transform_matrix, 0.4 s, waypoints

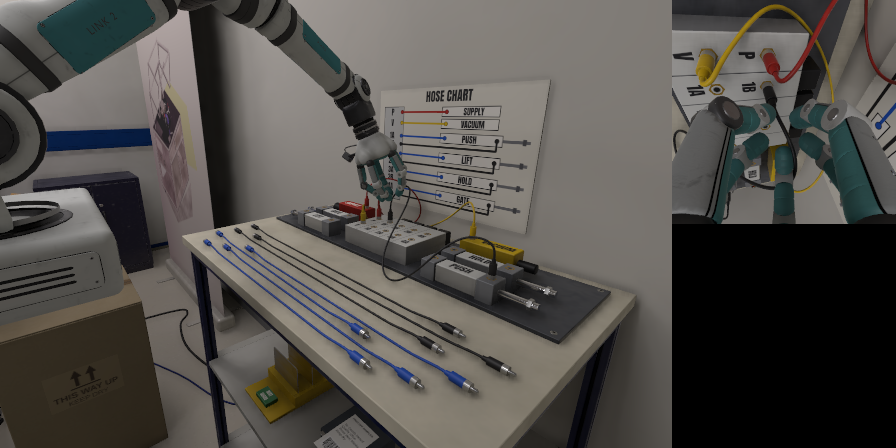R 771 42 132, 27 -29 -92, 59 -70 40, 30, tips 0 -26 148, 21 -7 146, 13 18 146, -13 18 146, -21 -7 147. Base. Camera 130 -552 324, 59 75 -30, 79 -62 -1
matrix: 0.760 0.589 0.273 0.771 0.649 -0.704 -0.289 0.042 0.022 0.397 -0.918 0.132; gripper: 0.030; thumb: 0.000 -0.026 0.148; index: 0.021 -0.007 0.146; middle: 0.013 0.018 0.146; ring: -0.013 0.018 0.146; little: -0.021 -0.007 0.147
base: 0.000 0.000 0.000

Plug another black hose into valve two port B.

matrix: 0.443 0.854 0.273 0.736 0.896 -0.426 -0.125 -0.007 0.010 0.300 -0.954 0.191; gripper: 0.028; thumb: 0.000 -0.022 0.147; ring: -0.012 0.018 0.146; little: -0.021 -0.007 0.146
